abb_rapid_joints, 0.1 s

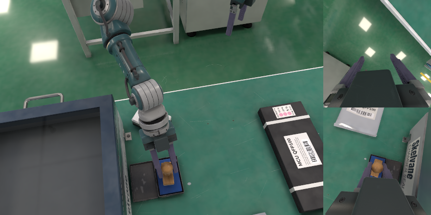R joints 8 51 -1 56 47 -46 13, 338 -561 83, 41 -29 -87, -58 -82 0, 29. L joints 44 9 -78 99 45 -98 81, 241 -4 112, 0 0 -100, 0 -100 0, 80. Torso joints 678. Camera 473 -721 753, -33 39 -86, 81 58 -5
T_ROB_R: MoveAbsJ [7.9,51.0,-1.4,55.7,46.5,-46.1,12.5], vmax, fine, tool0;
T_ROB_R: g_MoveTo 29.2;
T_ROB_L: MoveAbsJ [43.6,9.1,-78.1,98.8,44.9,-98.0,81.4], vmax, fine, tool0;
T_ROB_L: g_MoveTo 80.0;
Set_torso [678.1];

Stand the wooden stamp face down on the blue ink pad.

T_ROB_R: MoveAbsJ [9.9,49.1,-2.4,51.5,46.5,-43.6,10.1], vmax, fine, tool0;
T_ROB_R: g_MoveTo 0.1;
